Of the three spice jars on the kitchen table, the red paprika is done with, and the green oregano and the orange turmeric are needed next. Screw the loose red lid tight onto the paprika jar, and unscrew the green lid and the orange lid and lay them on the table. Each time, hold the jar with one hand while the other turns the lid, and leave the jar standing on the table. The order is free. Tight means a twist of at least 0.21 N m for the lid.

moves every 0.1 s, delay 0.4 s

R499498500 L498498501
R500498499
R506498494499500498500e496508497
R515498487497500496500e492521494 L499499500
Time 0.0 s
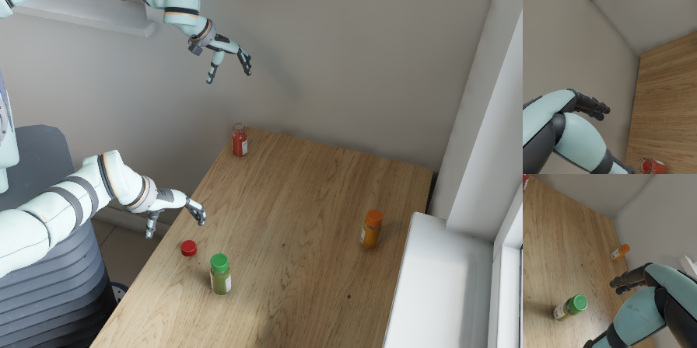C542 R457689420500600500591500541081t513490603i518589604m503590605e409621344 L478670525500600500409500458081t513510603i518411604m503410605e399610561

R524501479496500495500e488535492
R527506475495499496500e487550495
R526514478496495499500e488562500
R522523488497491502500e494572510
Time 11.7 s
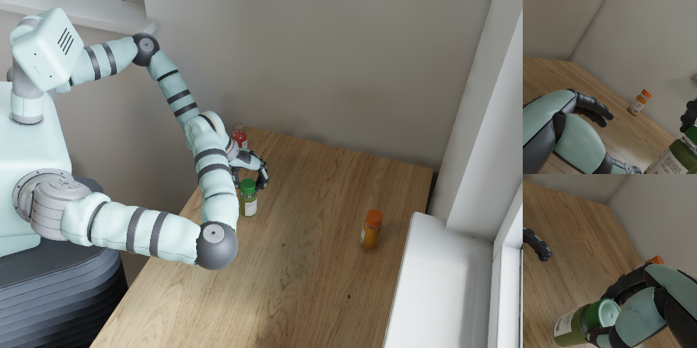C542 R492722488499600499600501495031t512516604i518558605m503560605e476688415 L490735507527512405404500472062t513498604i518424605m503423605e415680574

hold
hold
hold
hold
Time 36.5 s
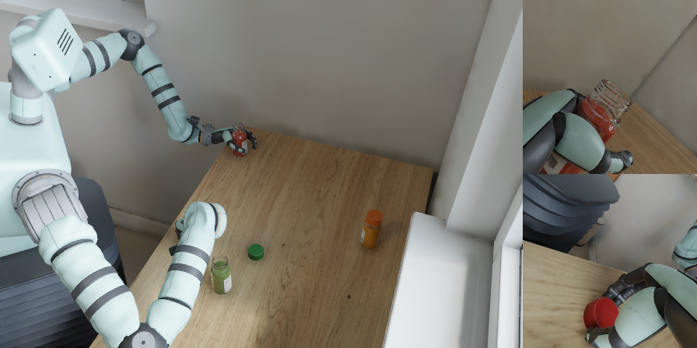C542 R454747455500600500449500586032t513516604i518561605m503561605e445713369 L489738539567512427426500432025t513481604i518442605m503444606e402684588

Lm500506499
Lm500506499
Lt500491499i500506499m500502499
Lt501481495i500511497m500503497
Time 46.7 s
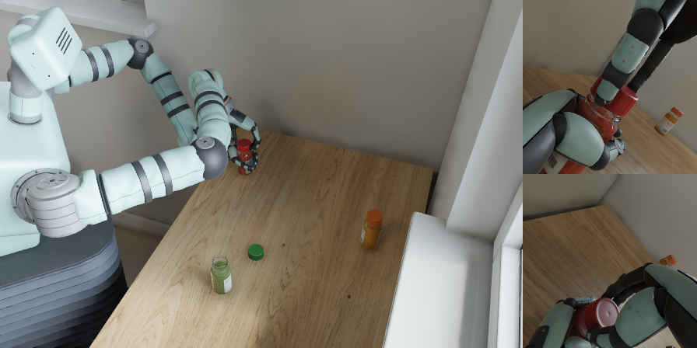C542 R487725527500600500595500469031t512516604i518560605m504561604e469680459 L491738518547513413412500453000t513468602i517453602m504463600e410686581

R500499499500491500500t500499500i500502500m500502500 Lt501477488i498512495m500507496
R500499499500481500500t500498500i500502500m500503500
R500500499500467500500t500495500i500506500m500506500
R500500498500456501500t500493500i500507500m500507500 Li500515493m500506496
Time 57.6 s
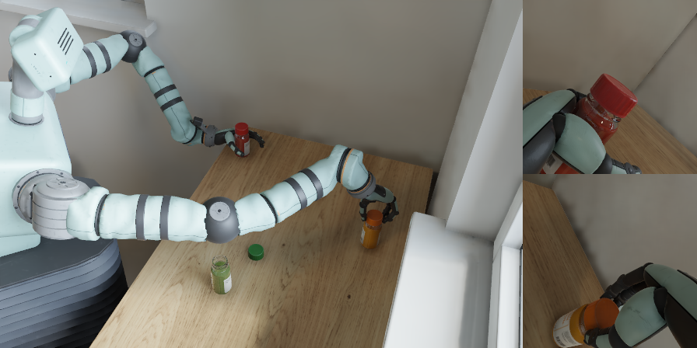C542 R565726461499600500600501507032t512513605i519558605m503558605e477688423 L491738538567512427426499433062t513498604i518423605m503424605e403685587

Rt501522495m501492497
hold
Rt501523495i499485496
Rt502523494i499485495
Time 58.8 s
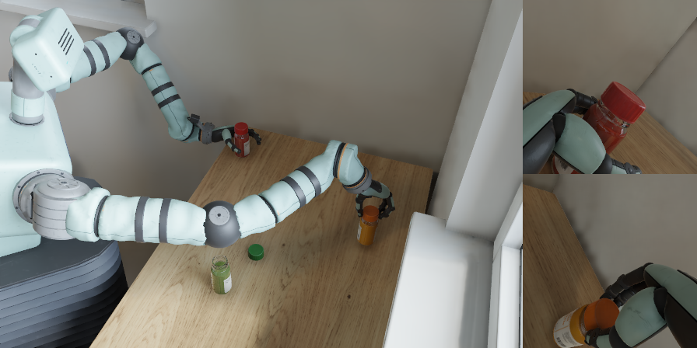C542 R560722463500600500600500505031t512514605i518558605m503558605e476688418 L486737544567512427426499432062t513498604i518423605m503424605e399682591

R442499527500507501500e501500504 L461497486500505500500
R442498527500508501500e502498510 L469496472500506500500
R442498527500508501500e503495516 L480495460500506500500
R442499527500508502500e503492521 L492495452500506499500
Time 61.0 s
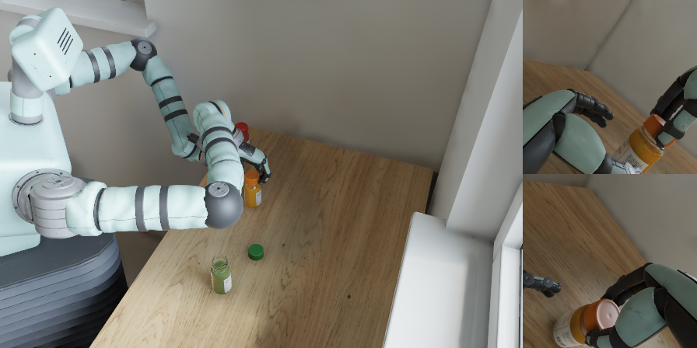C542 R493726495500600500597500475031t511514605i517557605m503558605e477682426 L488735506544512411411500455062t513498604i518423605m503424605e412686578

L514503467t500495500i500504500m500505500
L512502471t500495500i500504500m500505500
L508500481i500505500m500505500
L504499490t499496500i500505500m500505500
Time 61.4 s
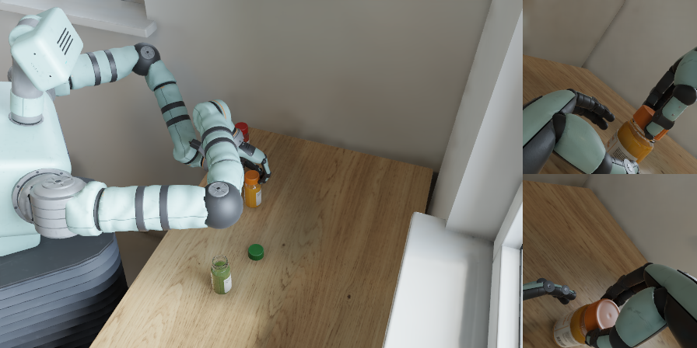C542 R493726495500600500597500475031t511514605i517557605m503558605e477682426 L491737497544512411410500456051t513491604i518427605m503429605e418688569

Li500505500m500505500
Lt500496500i500505500m500505500
Li500505500m500505500
Lt500497500i500506500m500505500
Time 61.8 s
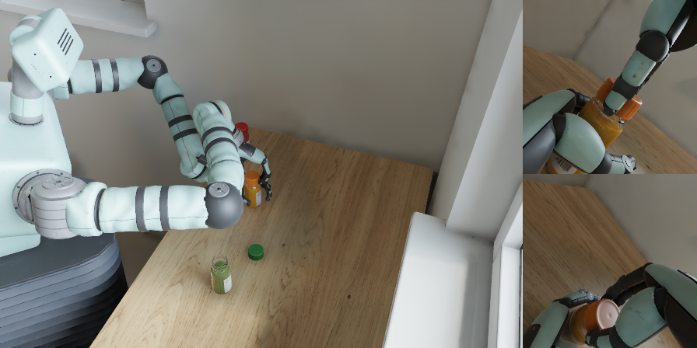C542 R493726495499600500597501475031t511514605i517557605m503558605e477682426 L496738487544512411410500456040t513486604i518432605m503435605e422691561

Rt503527493i500484495 Lt500497500i500506500m500505500
Lt500497500i500499500m500505500
Lt500496500i500498500m500505500
Lm500505500
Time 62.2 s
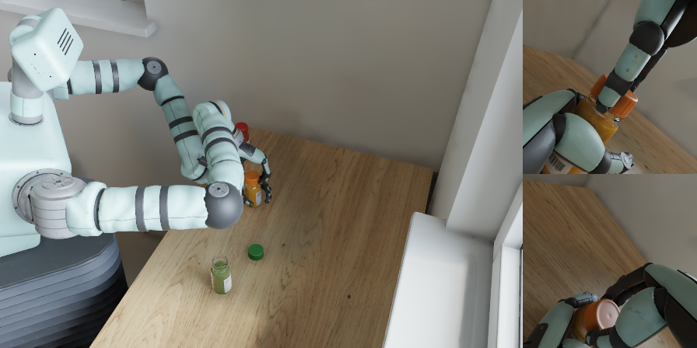C542 R493726495499600500597501475031t511514605i517557605m503558605e477682426 L496738486544512411411500455031t513483604i517438606m503441605e422691561

Lt500496500m500505500
Lt500496500m500505500
Lt500496500m500506500
Lt500497500m500506500
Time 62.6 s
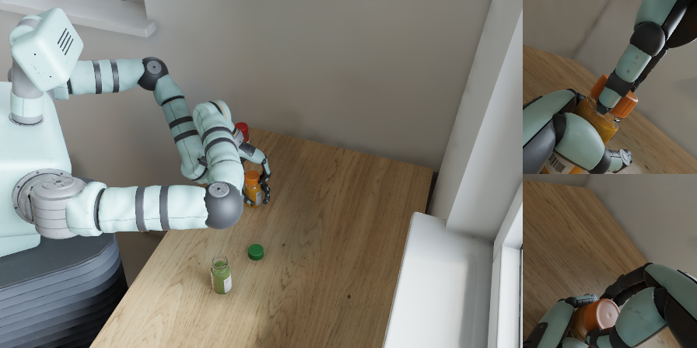C542 R493726495499600500597501475031t511514605i519557605m504558605e477682426 L497738486544512411410500455024t513479604i518439606m503446605e422691561

Rt504527493i498484495 Lt500497501m500506500
Lt500497501m500501500
Lt500493498i500507499m500502498
Lt502477490i500518495m501507495
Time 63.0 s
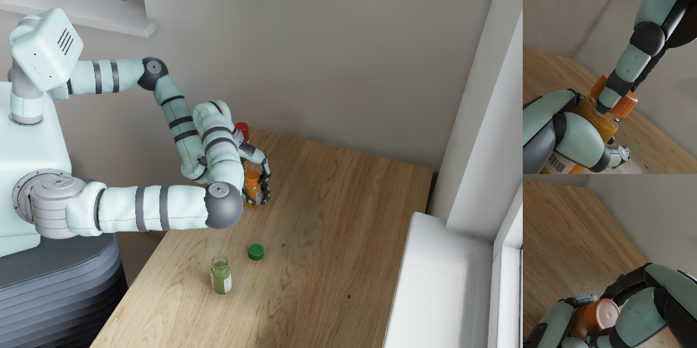C542 R493726495499600500597501475031t511514605i519557605m504558605e477682426 L497738486544512411411500455017t513475604i518439606m503453606e422691561

Lt505465479i499526490m501513492
Lt505467478i499524489m501514492
L499498500t504473483i500516493m500510494
Lt503476486i500511496m500507497
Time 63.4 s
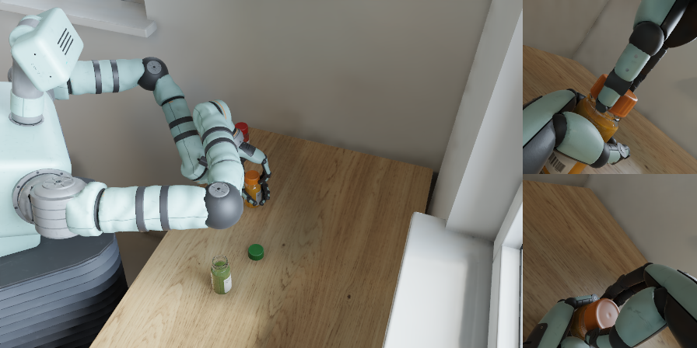C542 R493726495499600500597501475031t512514605i518557605m504558605e477682426 L496738486544512411411500455011t513472604i518441605m503456605e422691561

Rt505532490i499481493m500489496 Lm500504498
Rt507543482i499474489m500485494 Lt503475485i498509497
R499498500t507544481i498473488 L499499500
R499498500500500500500t507546479i499470487m501482493 L498500501
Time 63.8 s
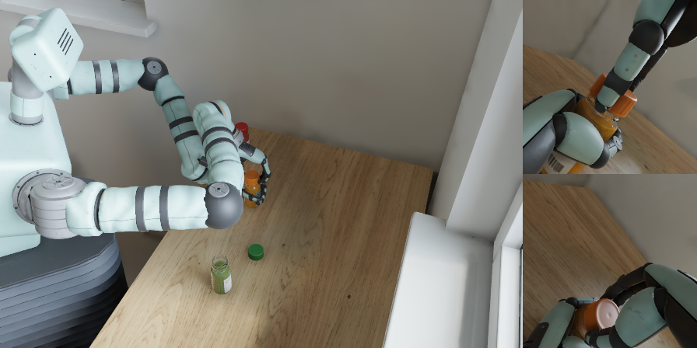C542 R493726495499600500597501475031t511514605i518557605m504558605e477682426 L497738486544512411410500455000t515462599i519455600m504464600e422691561

R499498500500498500500 L498501501t503474484i499511495
R499498500500493500500
R499498500500487500500
R499498501500479500500
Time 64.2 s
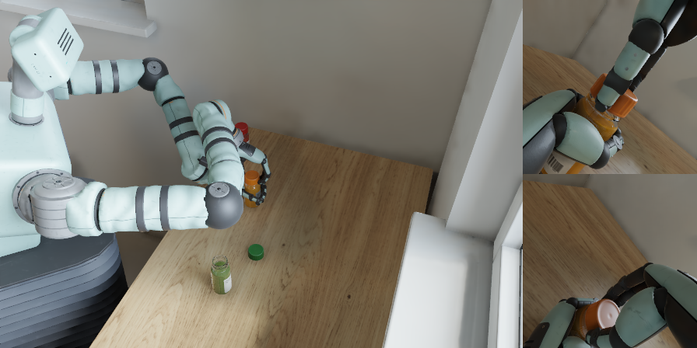C542 R493726495499600500597501475030t511514604i518557605m503558605e477682426 L497738486544512411410500456000t515463600i518454601m505464600e422691561

R498498501500471500500
R498498501501468500500
R498498502501468500500t498545479i499469486
R497498502500474500500
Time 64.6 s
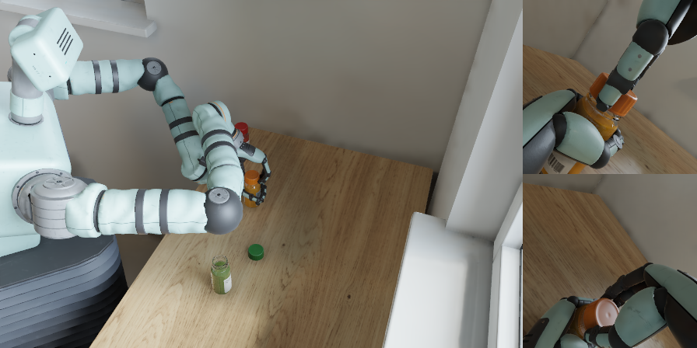C542 R493726495499600500599501490030t515514605i518557606m503557606e477687422 L497738486544512411411500455000t515463600i516454601m505464600e422691561

R497498503500482500500t490543479i500468485 Lt501475485m500504499
R497498503501490500500
Rt486543479m501487494
Rt485543479
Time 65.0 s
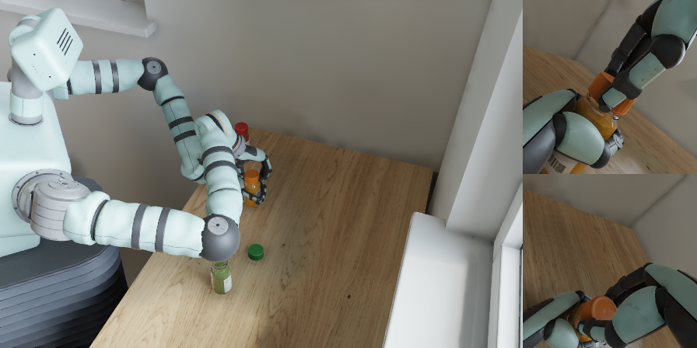C542 R493726495499600499594501534027t526516604i516558606m503554605e475695413 L497738487545512412411500454000t516463600i516454601m505464600e422691561

R497497502500498501500t484543479
hold
hold
R499498500500500500500t484543478m502486493 Lt500476486m501505497
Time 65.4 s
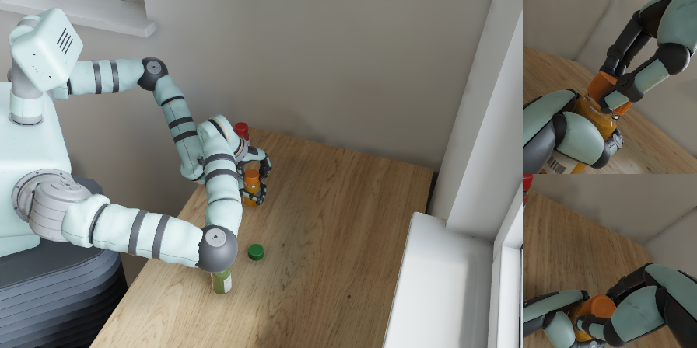C542 R493726495500600500590500544026t527517604i516558606m502553605e475696411 L497738487546512412411500454000t515462599i516454601m503463601e422691561

hold
hold
hold
R499498500500500500500
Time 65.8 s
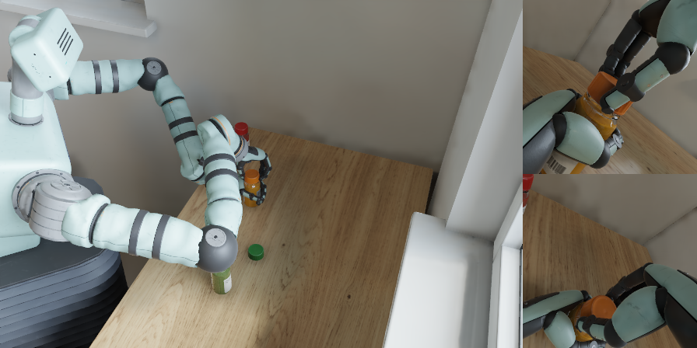C542 R493726495500600500590500544026t526517604i516558606m502554605e475696411 L497738487546512412411500454000t515462599i516454601m503463601e422691560

hold
hold
hold
Rt486543480m503485493 Lt500477486i501510496
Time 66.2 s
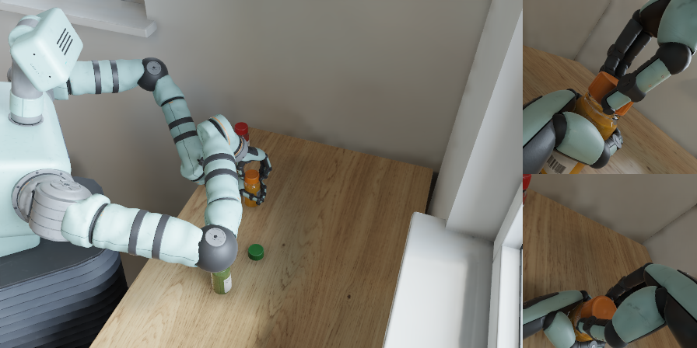C542 R493726495500600500590500543026t525517604i516558606m502554605e475695411 L497738486546512412411500454000t515462599i516454601m505463601e422691560

R498498502500496500500t492524494i501484495m502493497
R497498503500495500500t499500500i500501500m499500500
Rt499499500m499501500
R497498502t498498500i500502500m499502500
R498498501500498501500t499498500i500502500m500502500
Rt499497500i500503500m500503500 Lt499476486m500506496
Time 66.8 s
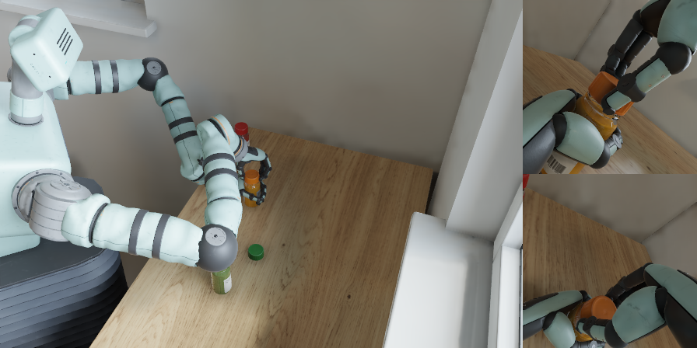C542 R493726495500600500590500543027t527516604i516558606m503554605e475695411 L497738487546512412411500454000t515462599i517454601m505463601e422691561

R499498500500499500500t494494500i501507499m500510499
Rt491491500i501512499m500518498
Rt490492500i501511499m502517499 Lm500504498
Rt493495500i501507500m502509500
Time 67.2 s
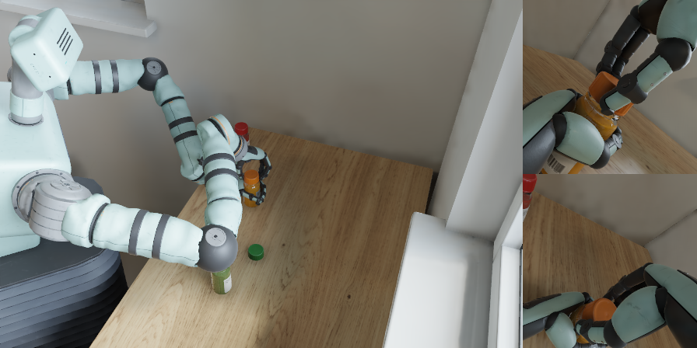C542 R493726496499600500589501546033t526514604i516561606m501557606e475696411 L497738486545512411411500455000t514462599i518454601m505463601e422691561

Rt495498500
Rt497500500 Lm499506497
R499496500 L499500500
R499493500
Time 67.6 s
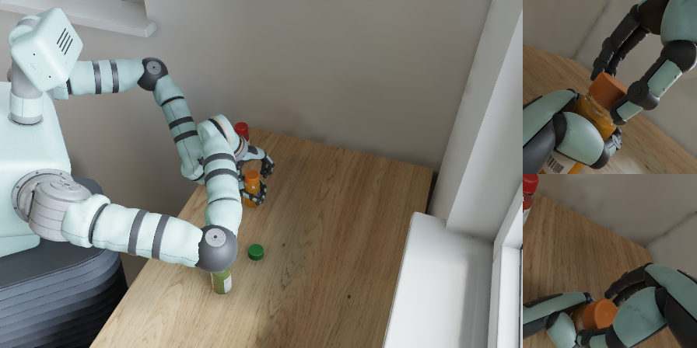C542 R493726496499600500589501547055t517505604i517572605m502574604e475696411 L497738486544512411411500455000t514462599i518454601m504464601e422691561

R499489500500504500500
R498488500500510500500
R498490499500520500500
R498492499500530500500
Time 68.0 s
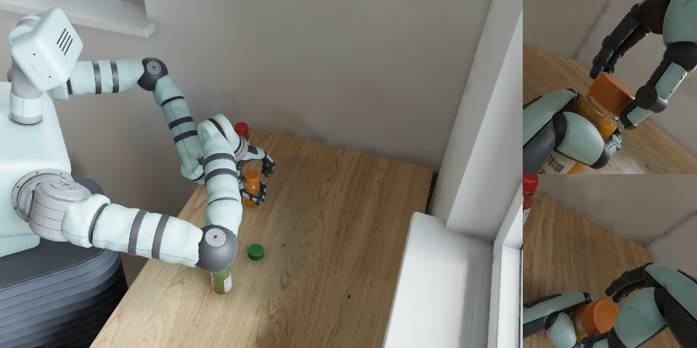C542 R493725496499600500589501547057t513505604i517573605m503574605e475695411 L497738486544512411411500455000t514462599i518454601m505463601e422691561

R499495499500535500500
R499497498499536500500
R499497498499529500500
R499497499500519499500
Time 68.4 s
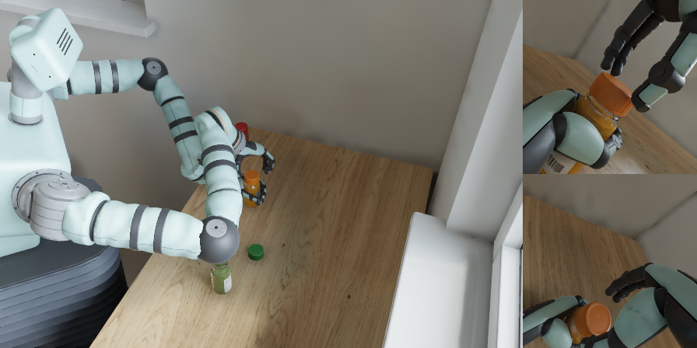C542 R492721495499600500597501525056t513505604i517573605m503574605e476688417 L497738486544512411411500455000t514462599i518454601m505463601e422691561

R499498500500509499500
hold
hold
hold
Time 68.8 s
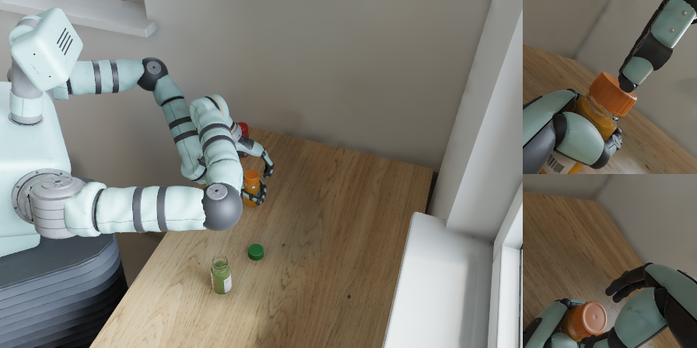C542 R492721495499600500598501479056t513505604i517573605m503574605e477676425 L497738486544512411411500455000t514462599i518454601m505464601e422691560

hold
R499499500
R500500500
hold
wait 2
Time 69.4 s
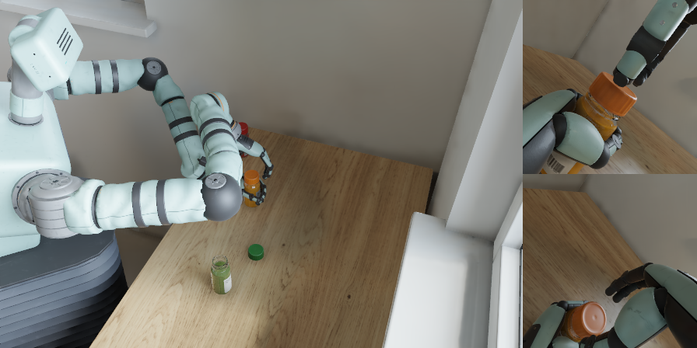C542 R492721495500600500597500475056t513505604i517573605m503574605e477676426 L497738486544512411411500455000t514462599i518454601m505464601e422691561

R498503501
R498509502
R499511502
R499511502
R499506501
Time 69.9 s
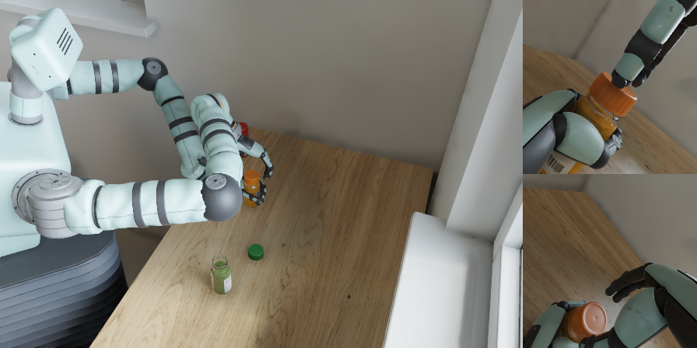C542 R493721495500600500597500475056t513505604i517573605m503574605e477677426 L497738486544512411411500455000t514462599i518454601m505464601e422691561

hold
hold
hold
Rt500506500i500495500m500495500
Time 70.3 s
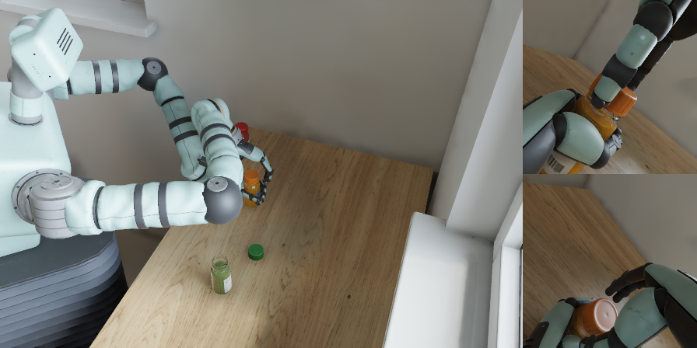C542 R492726496500600500597500475056t513505604i517573605m503574605e477680427 L497738486544512411411500455000t514462599i518454601m505464601e422691561

hold
Rt500506500i500495500m500495500
Rt499505500i500495500m500495500
Rt499504500i500495500m500495500 Lt499477487
Rt500504500i500495500m500495500
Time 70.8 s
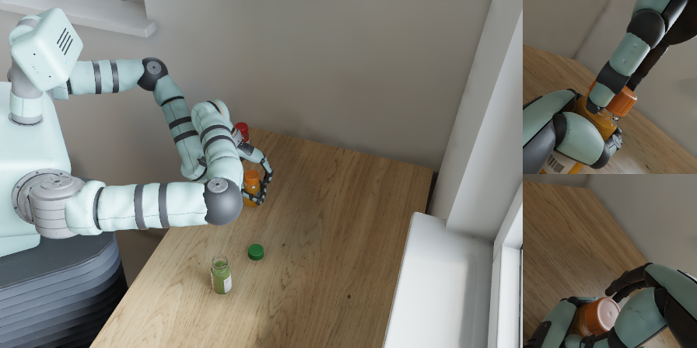C542 R492726495500600500597500475050t513508604i517570605m503571605e477680427 L497738486544512411411500455000t514462599i518454601m505464601e422691561

Rt500504500i500495500m500495500
Rt500499500i500495500m500495500
Ri500495500m500496500
Ri501500500m500496500
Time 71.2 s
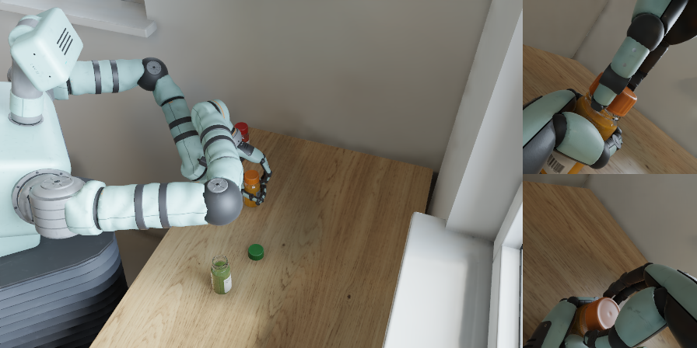C542 R492726495500600500597500475040t513513604i517565605m503565605e477680427 L497738486544512411411500455000t514462599i518454601m505464601e422691561

Rm500495500
Rt500501500i500499500m501500500
Rt501517498i499488498m500496499
Rt502528493i499482495m500492497
Rt502524495i500485496m500492498
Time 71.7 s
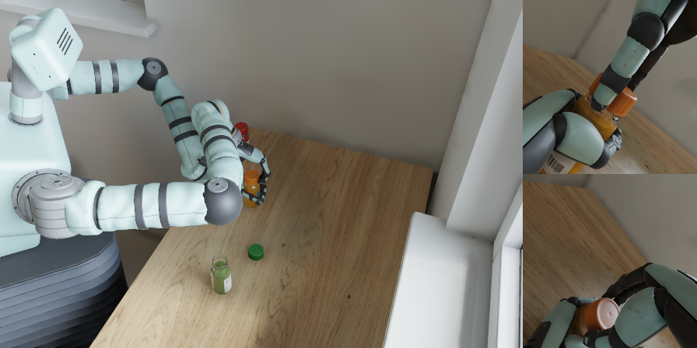C542 R493726495500600500597500475036t513512604i518562605m503560605e477680427 L497738486544512411411500455000t514462599i518454601m505464601e422691561

Rt502526493i500482494m501491497
Rt502530490i499479493m501490496
Rt503534488i499477492m501488496
Rt503538485i499475490m500487495
Rt503541482i499472488m500486494
hold
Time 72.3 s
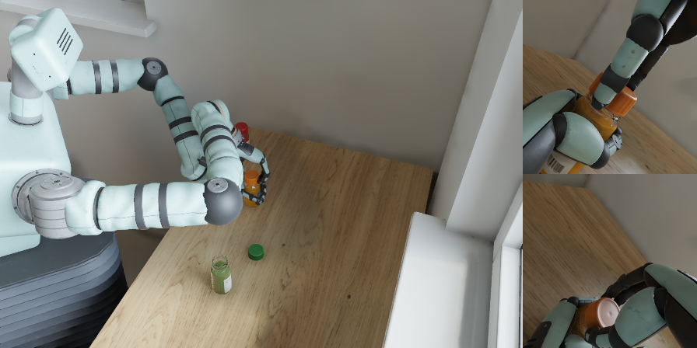C542 R493726495500600500597500474032t513515604i518559605m504559605e477680427 L497738486545512411411500455000t514462599i518454601m505464601e422691561

Ri495475489m501485494
Ri498474489
hold
R499499499500497500500e500509498
R499498499500490500500t503537485i495477491m501486495e500515493
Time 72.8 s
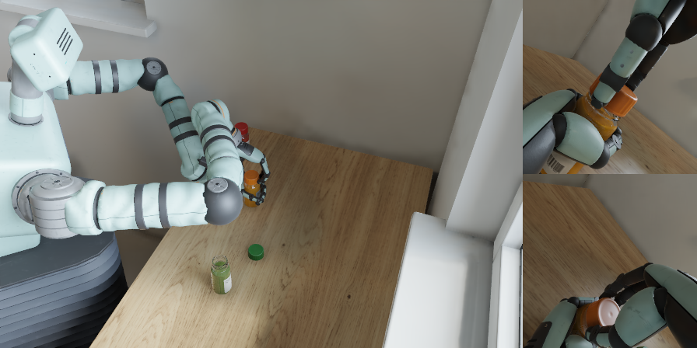C542 R493726496500600500597500475030t512516604i518558605m502559605e477680427 L497738486545512411411500455000t514462599i518454601m505464601e422691560

R499498500500482500500t503540482i493476489m501485494
R499499500500473500500i494475489
R499498500500468500500
R498498500500467500500m501487495
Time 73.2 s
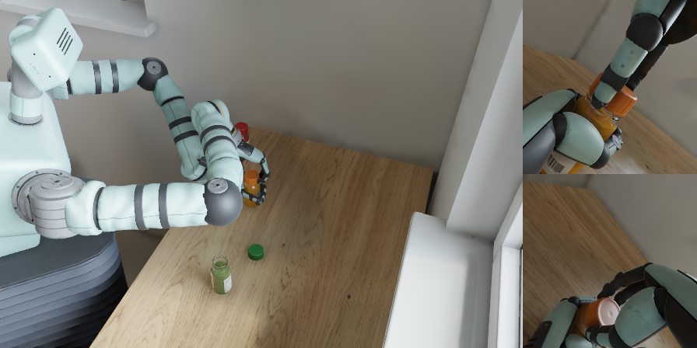C542 R492726496500600500597500476029t514516604i523556605m503559605e477681426 L497738486545512411411500455000t514462599i518454601m505464601e422691560

R498498501500470500500
R498498501500477500500t494539482i500472488
R498498501500485500500t491538482m502488495
Rt488538482
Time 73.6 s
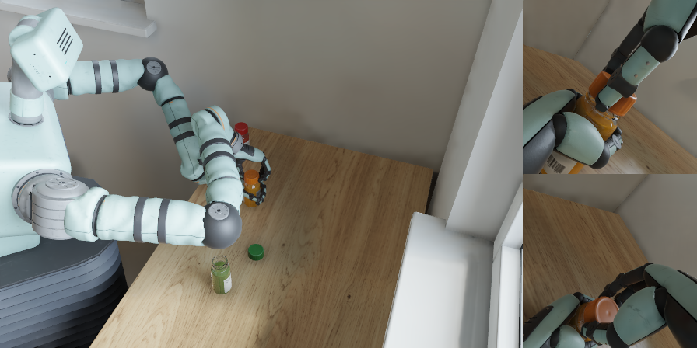C542 R492726495499600500598501518029t521517604i518558605m502557604e476691416 L497738486545512412411500454000t514462599i518454601m505464601e422691560

hold
Rt486537483
R498498500t485537483
R498498500500495500500
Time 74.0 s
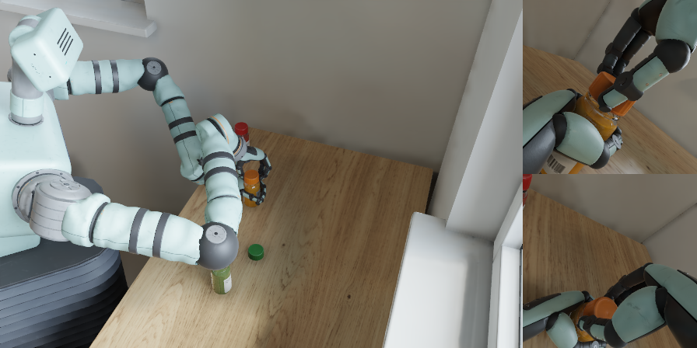C542 R493726496500600499589500545025t526519603i518558605m502556604e475694411 L497738486546512412411500454000t514462599i518454601m505464601e422691560

R498498500500490500500t484537482m503487495
R498498500500486500500
R498498500500484501500
R498498500500487501500
hold
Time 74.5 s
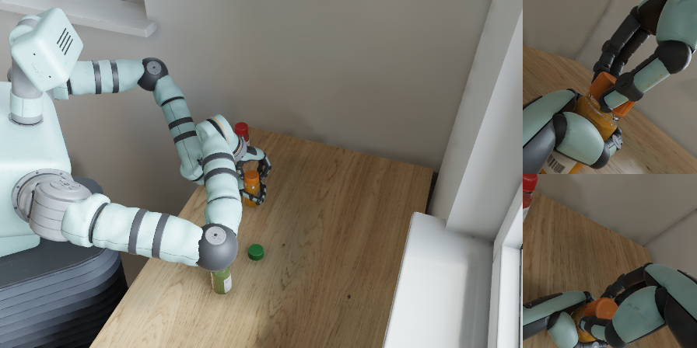C542 R492726496500600499588500548025t524519603i519557605m502557604e475695410 L497738486546512412411500454000t514462599i518454601m505464601e422691560

hold
Rt491538482i497476489m501484493
R501499499500499500500t500538483i497480491
Rt506538484i497482492
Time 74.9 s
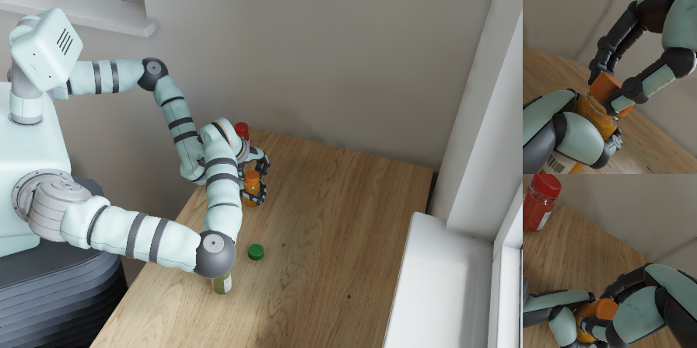C542 R492726496500600500579500562027t520518604i519557605m503559605e474696408 L497738486546513412412500453000t514462599i518454601m505464601e422691560

Rt510538485i497484493
R501498498499496500500t511532490i495491496m498488497
R501498498499488500500t512527493i497492497m498490498
R501499498498476500500t511524494i498494498m499488497
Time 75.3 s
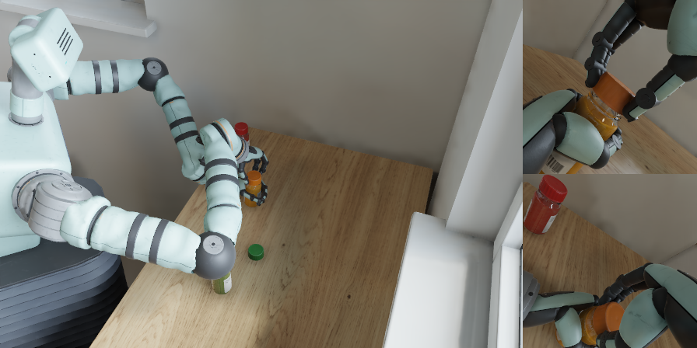C542 R491726496500600501577500563026t499518602i521550603m506562605e474697408 L497738486544513411411499455000t514462599i518454601m505464601e422691560

R501499498498463500500t509522495i499494498e496511492
R502499498499455500500t506521495m500489497
R502499498500451500500t502520496i498492498
R501499498500450500500t500519496i498492498m500492498
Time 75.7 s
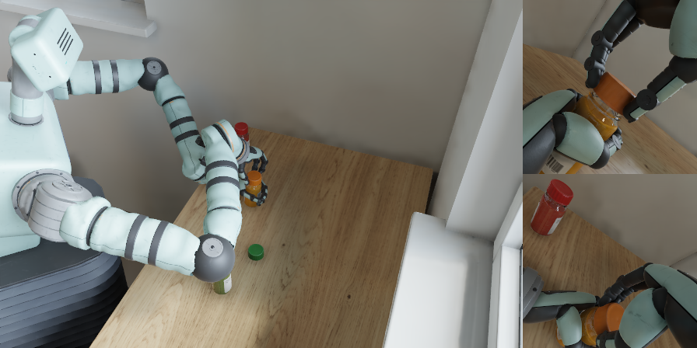C542 R491726496500600500568500573028t503517603i519553604m505562605e473698405 L497738486544513411410499456000t514462599i518454601m505464601e422691560

R500499499500450501500e504506524
R501499500499450501500t498519496
R501499500500451500500t498518496i499492498
R500498500500458500500
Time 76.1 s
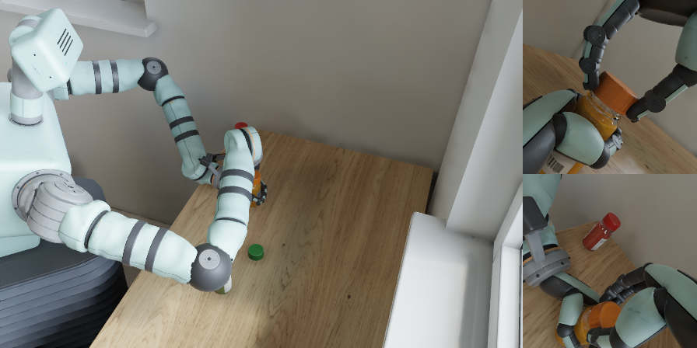C542 R491726495500600500507500600030t512515604i519556605m504560605e472701406 L497738486544513411410499456000t514462599i518454601m505464601e422691561

R500498500500470499500t497517496
R500498501500482499500
R500498501499492500500
hold
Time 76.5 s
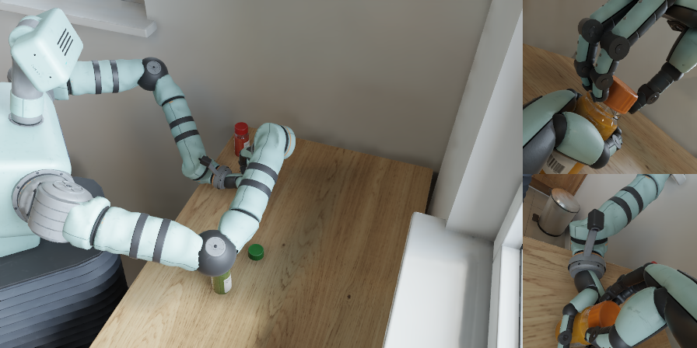C542 R491726495500600500438500579030t513515604i518556605m504560605e475700418 L497738486544512411410499456000t514462599i518454601m505464601e422691561

hold
R499498500
hold
hold
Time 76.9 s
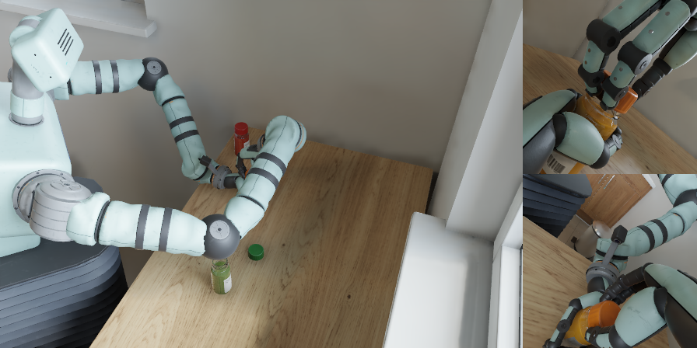C542 R491726495500600500422500563030t513516604i519557605m504560605e475699422 L497738487544512411410499456000t514462599i518454601m505464601e422691561

hold
R500498501t498514497i499493498m500494498
R500498501500499500500t499506499i499497499m500497499
Rt500499500i500501500m500501500
R500498501500501499500i500501500
R500498502500509499500t499498500i500502500m500502500
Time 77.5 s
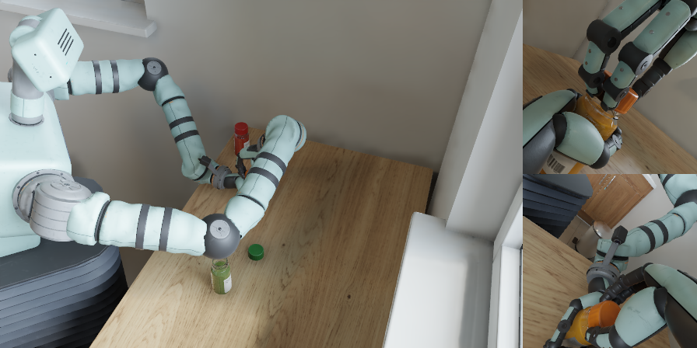C542 R491726495500600500422500563030t513516604i519557605m504560605e475699422 L497738486544512411410499455000t514462599i518454601m505464601e422691561

R500498502500520500500t499498500i500502500m500502500
R500498501499535500500t499496500i499504500m500504500
R500498500499547500500t499493500i499512500m500507500
R500498500501553500500t499494500i498513500
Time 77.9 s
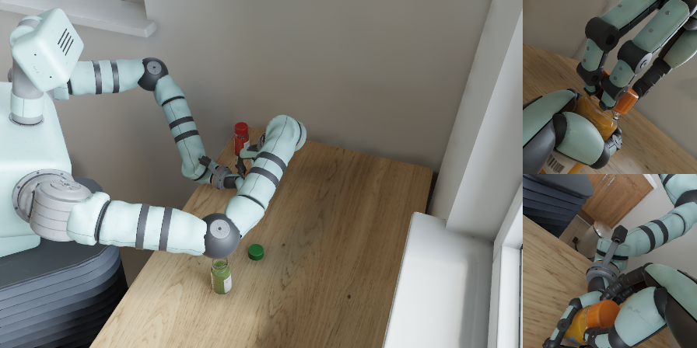C542 R491726495501600500425501566035t514513604i519559605m504562605e475699421 L497738486544512411410499456000t514462599i518454601m505464601e422691561

R500498500501555500500t500498500i499507500e495499473
R500498501501555500500
R500499501501555500500i500498500
R499498501500555500500t500501500
